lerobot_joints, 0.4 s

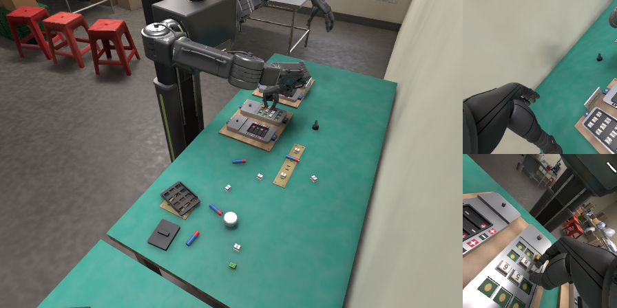R joints 87 -9 -112 76 128 -80 -115, 333 106 43, 1 1 -100, -99 -15 -1, 4, tips 14 28 104, 14 50 105, 5 38 53, -8 36 47, -18 35 42. L joints -62 63 90 127 89 -81 10, 328 465 264, 0 0 -100, -100 0 0, 81, tips 13 10 103, 18 -89 104, 3 -90 105, -11 -90 102, -24 -88 86. Torso joints 696. Base. Camera 811 -768 763, -43 55 -72, 79 62 0
{"right_j1.pos": 86.6, "right_j2.pos": -8.6, "right_j3.pos": -111.9, "right_j4.pos": 75.6, "right_j5.pos": 127.9, "right_j6.pos": -80.3, "right_j7.pos": -114.5, "right_grip.pos": 4, "right_thumb_x.pos": 13.5, "right_thumb_y.pos": 27.7, "right_thumb_z.pos": 104.5, "right_index_x.pos": 13.5, "right_index_y.pos": 49.9, "right_index_z.pos": 105.1, "right_middle_x.pos": 5.3, "right_middle_y.pos": 37.9, "right_middle_z.pos": 53.1, "right_ring_x.pos": -8.3, "right_ring_y.pos": 35.6, "right_ring_z.pos": 47.3, "right_little_x.pos": -18.4, "right_little_y.pos": 35.1, "right_little_z.pos": 42.4, "left_j1.pos": -61.8, "left_j2.pos": 63.5, "left_j3.pos": 90.1, "left_j4.pos": 126.6, "left_j5.pos": 88.5, "left_j6.pos": -81.5, "left_j7.pos": 10.2, "left_grip.pos": 100, "left_thumb_x.pos": 12.7, "left_thumb_y.pos": 10.4, "left_thumb_z.pos": 103.3, "left_index_x.pos": 17.7, "left_index_y.pos": -89.1, "left_index_z.pos": 104.2, "left_middle_x.pos": 3.4, "left_middle_y.pos": -89.6, "left_middle_z.pos": 105.2, "left_ring_x.pos": -10.5, "left_ring_y.pos": -90.1, "left_ring_z.pos": 102.1, "left_little_x.pos": -23.7, "left_little_y.pos": -87.9, "left_little_z.pos": 85.7, "t1.pos": 696.4, "forward.pos": 0.0, "left.pos": 0.0, "turn_left.pos": 0.0}

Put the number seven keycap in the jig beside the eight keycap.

{"right_j1.pos": 85.7, "right_j2.pos": -8.2, "right_j3.pos": -110.9, "right_j4.pos": 75.7, "right_j5.pos": 126.7, "right_j6.pos": -81.0, "right_j7.pos": -113.8, "right_grip.pos": 9, "right_thumb_x.pos": 13.4, "right_thumb_y.pos": 25.4, "right_thumb_z.pos": 104.4, "right_index_x.pos": 13.6, "right_index_y.pos": 52.2, "right_index_z.pos": 105.1, "right_middle_x.pos": 5.3, "right_middle_y.pos": 37.9, "right_middle_z.pos": 54.1, "right_ring_x.pos": -8.4, "right_ring_y.pos": 35.0, "right_ring_z.pos": 47.9, "right_little_x.pos": -17.8, "right_little_y.pos": 34.4, "right_little_z.pos": 43.0, "left_j1.pos": -61.8, "left_j2.pos": 63.4, "left_j3.pos": 90.0, "left_j4.pos": 126.7, "left_j5.pos": 88.4, "left_j6.pos": -81.3, "left_j7.pos": 10.2, "left_grip.pos": 100, "left_thumb_x.pos": 12.7, "left_thumb_y.pos": 10.4, "left_thumb_z.pos": 103.3, "left_index_x.pos": 17.7, "left_index_y.pos": -89.1, "left_index_z.pos": 104.2, "left_middle_x.pos": 3.4, "left_middle_y.pos": -89.5, "left_middle_z.pos": 105.2, "left_ring_x.pos": -10.5, "left_ring_y.pos": -90.1, "left_ring_z.pos": 102.1, "left_little_x.pos": -23.7, "left_little_y.pos": -87.9, "left_little_z.pos": 85.7, "t1.pos": 697.3, "forward.pos": 0.0, "left.pos": -0.2, "turn_left.pos": 0.0}
